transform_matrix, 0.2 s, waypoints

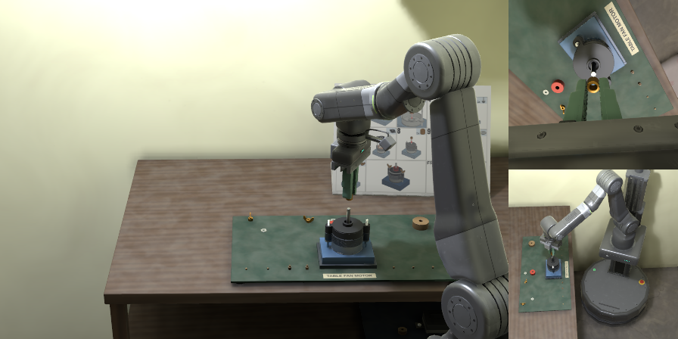R 401 -348 1042, 0 0 -100, 17 99 0, 14. Camera 20 1298 1965, 31 -83 -46, -94 -35 0
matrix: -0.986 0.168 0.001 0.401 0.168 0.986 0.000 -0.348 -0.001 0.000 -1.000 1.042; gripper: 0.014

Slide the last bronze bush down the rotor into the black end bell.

matrix: -0.984 0.177 0.000 0.401 0.177 0.984 0.001 -0.348 0.000 0.001 -1.000 1.035; gripper: 0.000
